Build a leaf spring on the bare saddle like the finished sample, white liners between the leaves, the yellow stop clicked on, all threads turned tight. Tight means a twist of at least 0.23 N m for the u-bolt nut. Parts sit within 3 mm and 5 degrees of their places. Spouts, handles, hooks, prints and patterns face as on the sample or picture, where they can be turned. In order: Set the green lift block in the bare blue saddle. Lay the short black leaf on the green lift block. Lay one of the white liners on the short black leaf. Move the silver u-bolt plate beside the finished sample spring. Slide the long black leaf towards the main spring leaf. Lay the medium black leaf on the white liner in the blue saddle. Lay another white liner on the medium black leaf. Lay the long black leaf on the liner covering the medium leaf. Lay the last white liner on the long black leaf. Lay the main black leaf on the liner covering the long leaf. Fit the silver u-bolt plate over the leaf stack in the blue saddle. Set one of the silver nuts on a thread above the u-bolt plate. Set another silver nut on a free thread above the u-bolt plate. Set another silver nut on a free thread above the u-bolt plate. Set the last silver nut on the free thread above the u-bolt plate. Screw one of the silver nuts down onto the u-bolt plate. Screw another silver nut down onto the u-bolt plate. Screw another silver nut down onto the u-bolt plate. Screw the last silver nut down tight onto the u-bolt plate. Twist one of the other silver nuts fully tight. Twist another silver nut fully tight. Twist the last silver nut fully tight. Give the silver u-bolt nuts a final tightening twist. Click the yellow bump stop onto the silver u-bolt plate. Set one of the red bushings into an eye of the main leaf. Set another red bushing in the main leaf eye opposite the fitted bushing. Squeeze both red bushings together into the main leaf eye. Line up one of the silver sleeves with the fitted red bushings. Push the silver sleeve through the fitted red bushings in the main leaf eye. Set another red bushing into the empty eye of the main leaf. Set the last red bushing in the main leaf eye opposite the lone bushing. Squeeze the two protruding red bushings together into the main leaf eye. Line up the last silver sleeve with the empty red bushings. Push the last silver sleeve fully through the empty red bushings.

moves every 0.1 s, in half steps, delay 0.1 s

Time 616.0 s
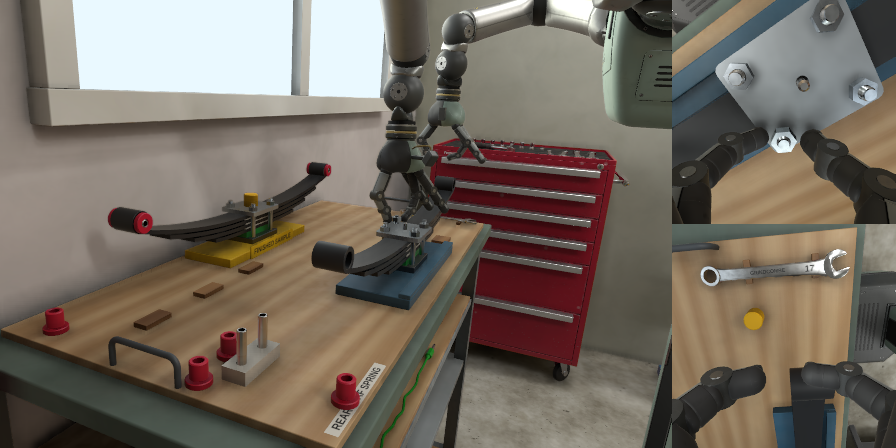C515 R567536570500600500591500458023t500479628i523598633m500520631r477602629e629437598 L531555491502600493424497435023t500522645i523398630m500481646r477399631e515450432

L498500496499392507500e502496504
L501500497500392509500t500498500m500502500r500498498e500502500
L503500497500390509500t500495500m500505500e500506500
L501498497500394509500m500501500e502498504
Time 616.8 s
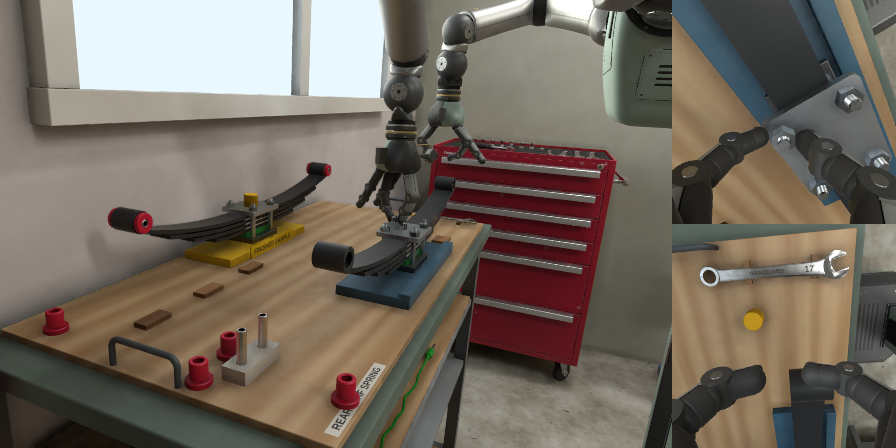C515 R567536570500600500591500458023t500479628i523598633m500520631r477602629e629437598 L530555491502600493559493420019t500517645i523398630m500481647r477400632e515451431

L503500497500498500500t500498499i500506505r500503503
Li500505504r500501501
Li500506504r500501500
Li500505504
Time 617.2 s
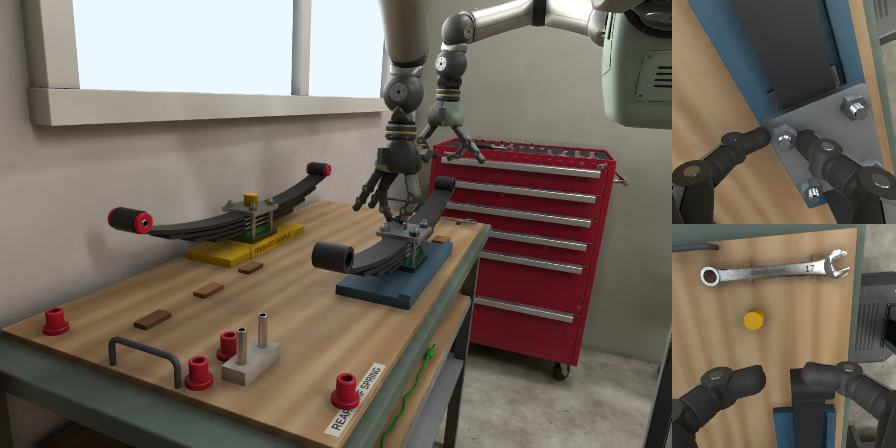C515 R567536570500600500591500458023t500479628i523598633m500520631r477602629e629437598 L530555491502600493561493421018t500517644i523404635m500482647r477405636e515451431

Li500505503r500501501
Li500504503r500505503
Li500501501r500505503
L503500497499504498500i500502501r500502501
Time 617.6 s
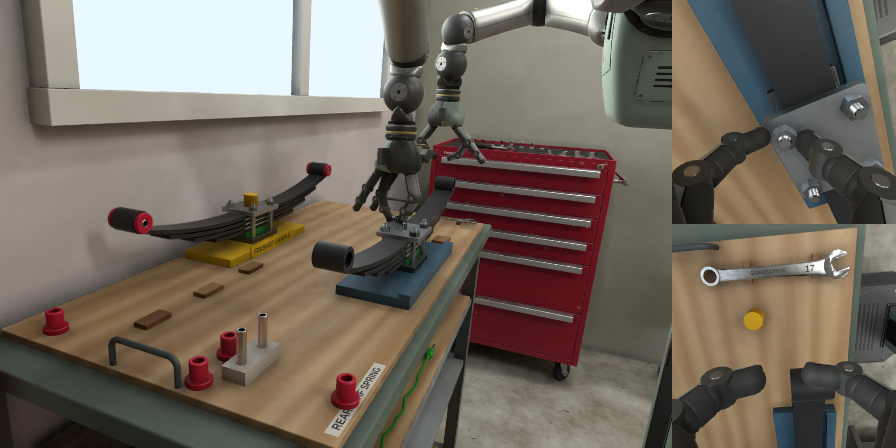C515 R567536570500600500591500458023t500479628i523598633m500520631r477602629e629437598 L530555491502600493561493421018t500517644i523410639m500482647r477409638e515451431

L503498497498530496500i500500499r500503501
L503498497500564496500i500499499
L503500497501590493500i500502501r500503502
L503500497500604491500r500501501e506476513
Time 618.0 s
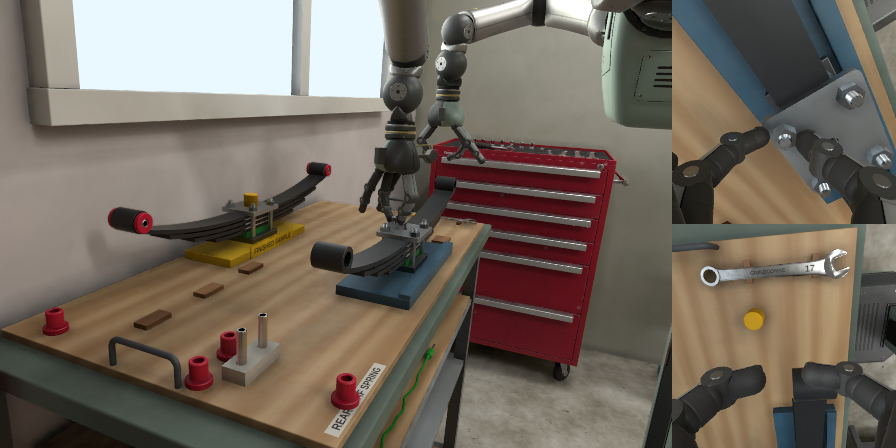C515 R566536570500600500591500458023t500479628i523598633m500520631r477602629e629437598 L530555491502600493533493406019t500518644i523409638m500481647r477413640e516449432

L503500497500608491500i500504502
L503500497502612490500
L501500497502610490500e509474514
L499498498500608491500t500496499m500506498
